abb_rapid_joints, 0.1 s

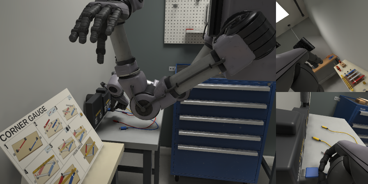R joints 23 2 84 146 101 -67, 560 -290 44, 37 -3 -93, -41 -90 -14, 0, tips 14 35 109, 21 50 110, 5 45 65, -12 42 58, -28 40 52. L joints 48 -5 117 -81 -107 19, 407 406 497, 12 51 -85, -6 -85 -52, 96, tips 15 12 123, 26 -105 124, 5 -106 125, -16 -106 122, -40 -102 103. Torso joints 527. Base. Camera 227 880 571, 16 -93 -32, -99 -17 0
T_ROB_R: MoveAbsJ [23.2,1.6,84.2,146.3,101.4,-66.5], vmax, fine, tool0;
T_ROB_R: g_MoveTo 0.0;
T_ROB_R: Set_thumb [14.4,35.5,108.9];
T_ROB_R: Set_index [21.1,49.9,109.8];
T_ROB_R: Set_middle [5.0,44.8,65.1];
T_ROB_R: Set_ring [-11.7,42.2,57.8];
T_ROB_R: Set_little [-27.6,39.6,52.3];
T_ROB_L: MoveAbsJ [47.9,-4.6,117.5,-80.9,-106.6,19.3], vmax, fine, tool0;
T_ROB_L: g_MoveTo 96.0;
T_ROB_L: Set_thumb [15.0,12.0,123.1];
T_ROB_L: Set_index [25.9,-105.4,124.4];
T_ROB_L: Set_middle [5.0,-106.2,125.3];
T_ROB_L: Set_ring [-16.1,-106.4,121.7];
T_ROB_L: Set_little [-39.7,-102.0,103.2];
Set_torso [526.6];
Set_base [0.0,0.0,0.0];

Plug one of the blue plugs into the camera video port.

T_ROB_R: MoveAbsJ [24.2,1.4,82.8,146.2,101.0,-66.4], vmax, fine, tool0;
T_ROB_R: g_MoveTo 0.3;
T_ROB_R: Set_thumb [15.7,40.7,106.7];
T_ROB_R: Set_index [20.1,45.0,106.8];
T_ROB_R: Set_middle [5.0,44.8,64.4];
T_ROB_R: Set_ring [-11.7,42.2,57.9];
T_ROB_R: Set_little [-27.6,39.6,52.4];
